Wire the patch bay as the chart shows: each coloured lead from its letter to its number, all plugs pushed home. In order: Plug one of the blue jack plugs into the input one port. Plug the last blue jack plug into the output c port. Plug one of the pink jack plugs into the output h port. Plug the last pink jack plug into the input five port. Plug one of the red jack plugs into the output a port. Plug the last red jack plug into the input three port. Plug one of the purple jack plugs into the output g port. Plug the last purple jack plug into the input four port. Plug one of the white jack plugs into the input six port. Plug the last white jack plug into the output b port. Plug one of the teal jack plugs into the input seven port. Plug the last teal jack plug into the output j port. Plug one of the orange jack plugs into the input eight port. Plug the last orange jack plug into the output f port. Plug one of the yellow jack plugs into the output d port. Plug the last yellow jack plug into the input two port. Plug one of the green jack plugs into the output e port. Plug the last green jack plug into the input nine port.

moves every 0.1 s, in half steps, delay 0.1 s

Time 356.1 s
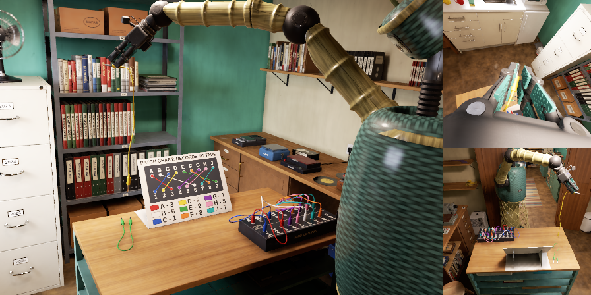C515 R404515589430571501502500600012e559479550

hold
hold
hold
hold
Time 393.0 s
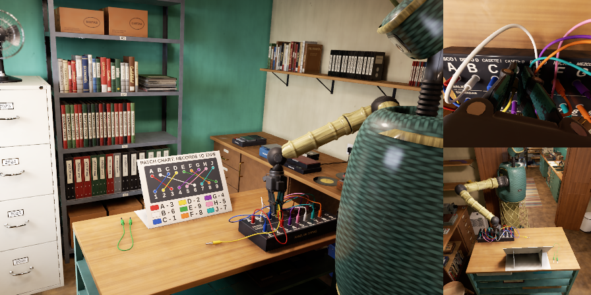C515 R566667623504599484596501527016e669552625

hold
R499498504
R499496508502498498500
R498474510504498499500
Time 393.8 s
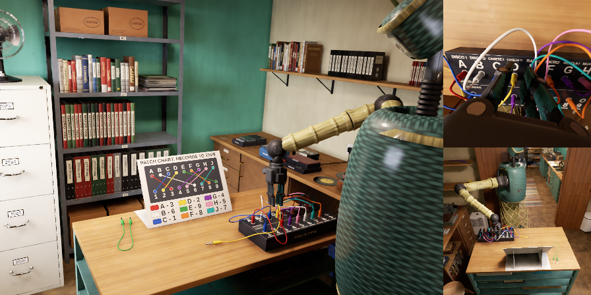C515 R564653625503599489595500532023e673548624

R450424458521464507507
R442442446524456512500
R440460444524454516500
R437476448523452520500e471478502
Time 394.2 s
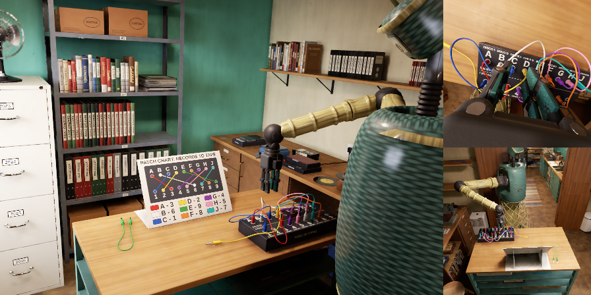C515 R552638616497600505582500557031e667540623

R435484449523448522500e473484502
R437490450520448525500e479496503
R437492450518448529500e490502502
R437496450513448530500e493510503
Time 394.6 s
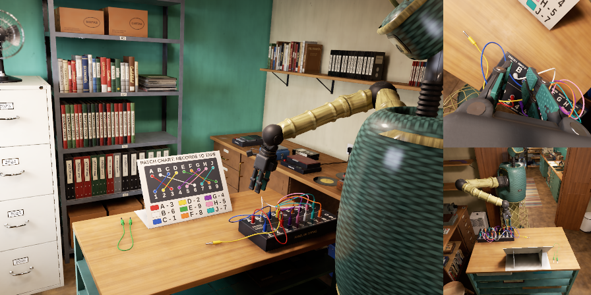C515 R539634605476596516554499584030e661537624

R437498452511448532500e497518504
R436500454509448534500e503524507
R436502454507448535500
R437508452503448535500
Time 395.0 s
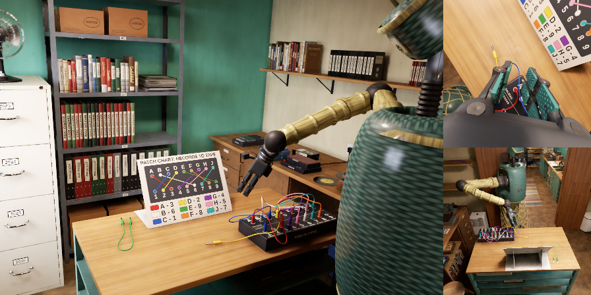C515 R525634594449586509517499598030e659540625

R435518451499448534500
R434538455495454532500
R437562460494460527500
R452578470495472521500
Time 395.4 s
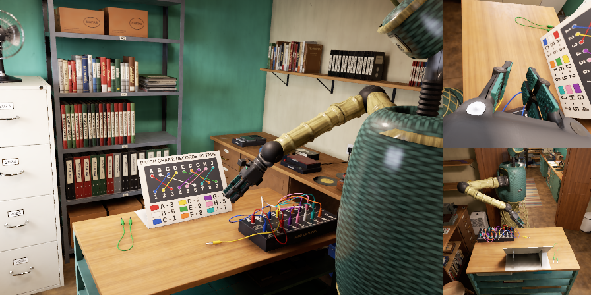C515 R510640583432572487481500598030e648544627

R471584481496484514500
R483586489497490508500
R491586495499494506500
R492586497
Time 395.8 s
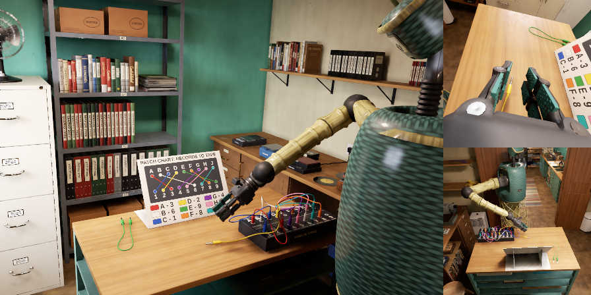C515 R504658579428565476468500595030e640559630

R498574500500500502500
R500560500
R502542502
R502526500
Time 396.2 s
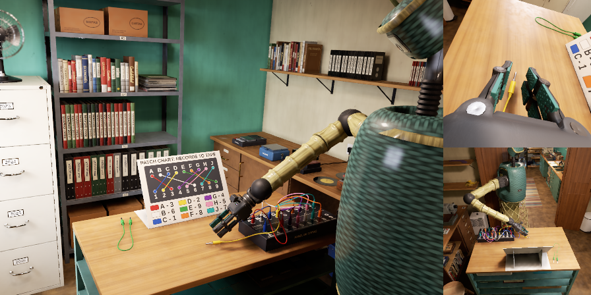C515 R503673578428565475467500595030e639571630

hold
R500502500500500500500
hold
hold
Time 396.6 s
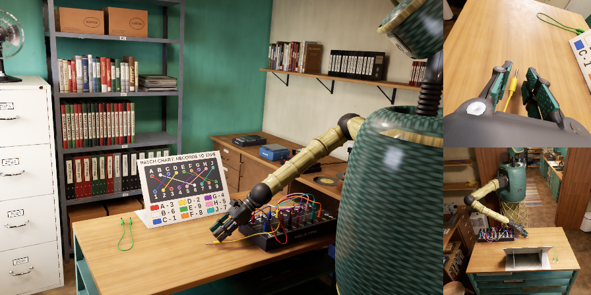C515 R503675578428564475467500595030e639572630

hold
hold
R498504498500502500500
R496508497500506500500
R496510499
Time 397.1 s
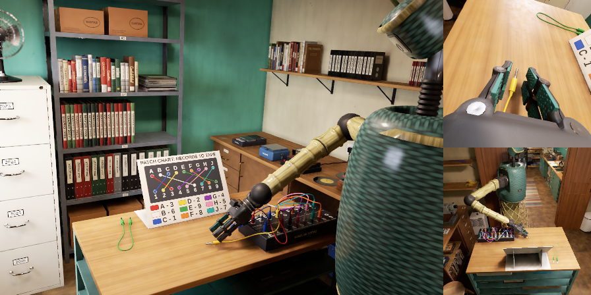C515 R503676578427565476469500595030e639575630

R498510500
R498510500
R500512498
R500510498
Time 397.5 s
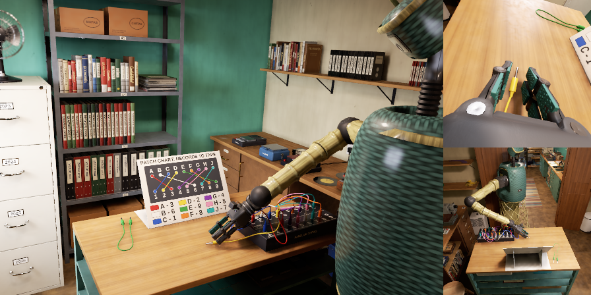C515 R502679578427565477470500595030e639578630

R500510498
R500512498
R500512498
R500500500
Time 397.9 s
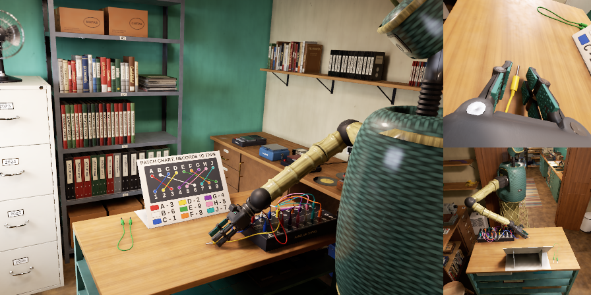C515 R503680578427564477470500595030e639579630

hold
hold
hold
hold
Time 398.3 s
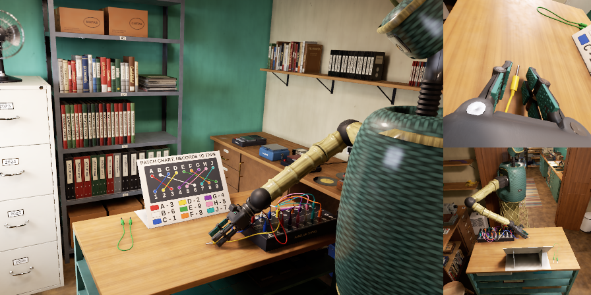C515 R503680578427564477470500595030e639579630

hold
R500500498500500500469
hold
hold
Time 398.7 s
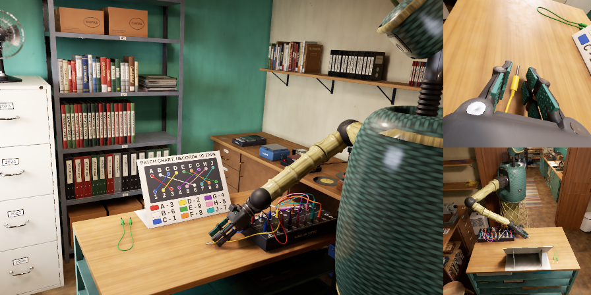C515 R503680578427564477470500595017e639579630

R498500500
hold
hold
hold
R500488500
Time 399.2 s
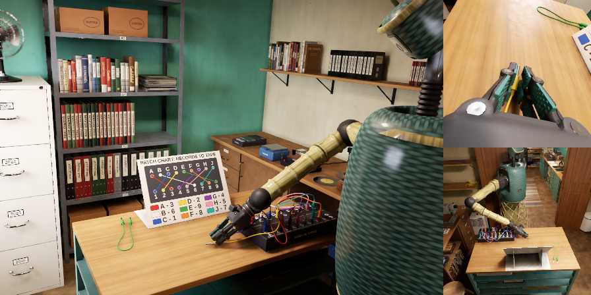C515 R503680578427564477470500595012e639579630

R500474500
R500454498
R500434498500502498500
R502418500501502496500
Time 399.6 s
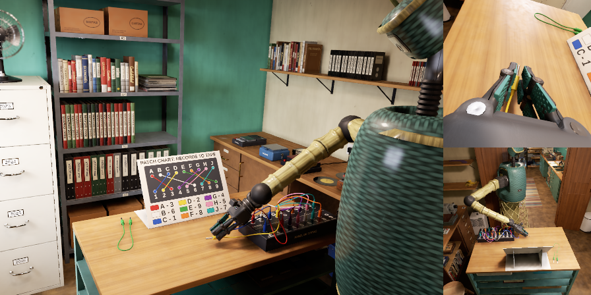C515 R503671579427565478471500596012e640571630

R504408499501500496500e521442497
R506402499501502492500e537454498
R510394500502504488500e533450495
R514392500505508483500e525434494
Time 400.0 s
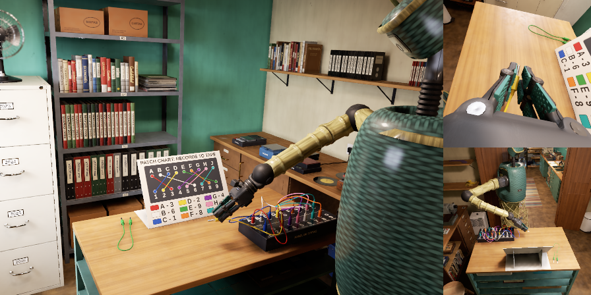C515 R504649579430568480473500596012e647559629

R524398500506514473500e514426490
R534408505508520461500e496420487
R545434507508524451500e480426489
R549460510507526444500e461432490
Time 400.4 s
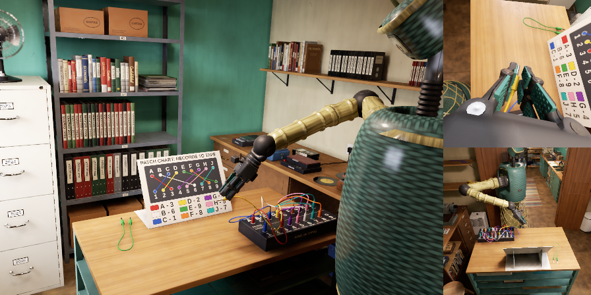C515 R512630580448585493487501599012e648544627

R549480512503528442500
R551492512501528441500
R552500514499526441500
R554504515497528443500
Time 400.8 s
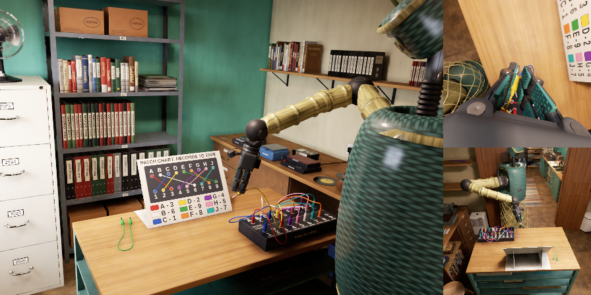C515 R524628583487599500508501600012e638532624

R554506515493528442500e441476491
R556508517489528444500e448490494
R560510517486528445500e458500497
R564510516484526447500e468506499
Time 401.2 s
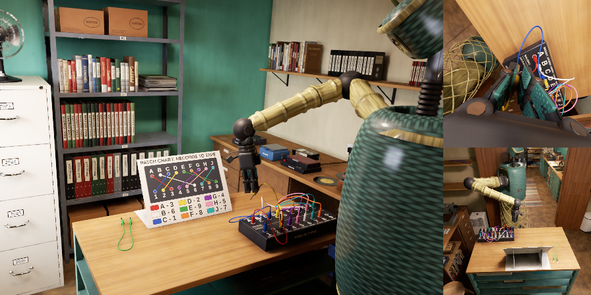C515 R536630587527596491530501596012e628529623

R566512516482526449500e479516503
R564520516483524455500e485524506
R557536513485518465500e493530509
R543548509490512476500e493532509
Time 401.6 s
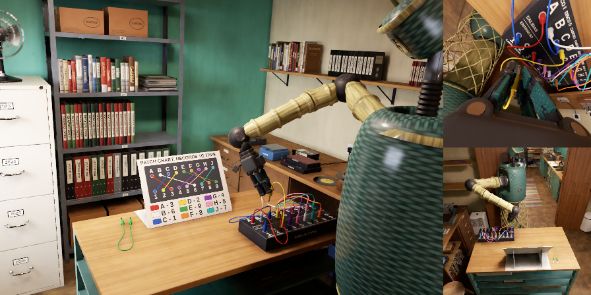C515 R550635590553580472546501589012e626534624

R526552504496506487500e489530506
R510546502499502496500
R500530498
R500516498
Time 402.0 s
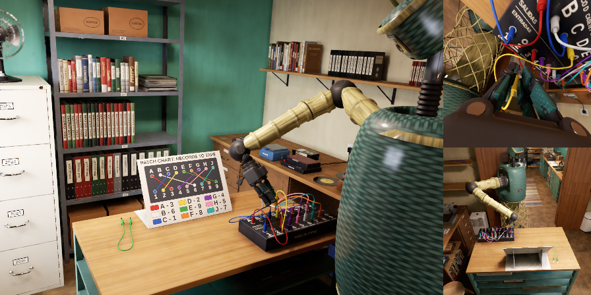C515 R554644591557576468548500588012e624539625

hold
hold
hold
R498508500
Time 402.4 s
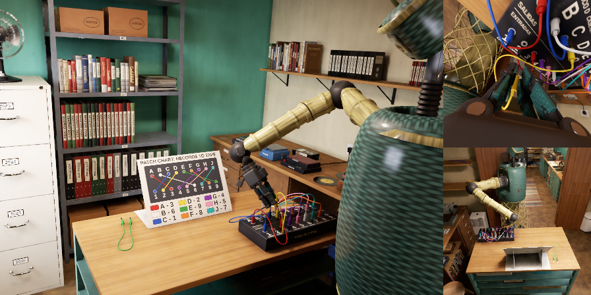C515 R554645591556576469548500588012e624539626

R498520500
R500536500
R500550502
R500552502
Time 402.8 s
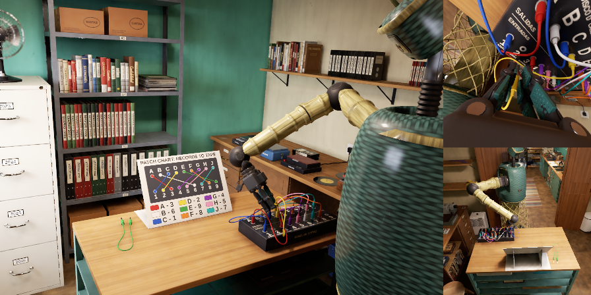C515 R554653592557576468548500588012e620542626

R500546500
R500532500502500500500
R500518500e497516504
R498506500e502510502
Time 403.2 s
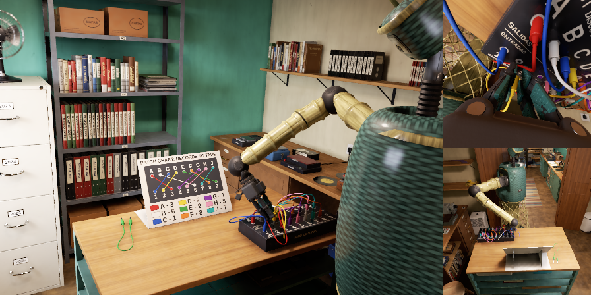C515 R554660592557576469548500588012e617546626

R500502498
hold
hold
hold
R500502498
